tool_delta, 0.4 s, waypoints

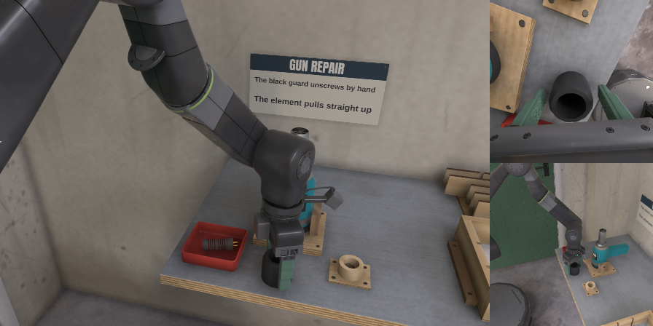R 68 512 532, 0 100 0, 18 0 -98, 76. Camera 539, 1 49 87, 100 -1 0

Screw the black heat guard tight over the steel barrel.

R500500510500500500500
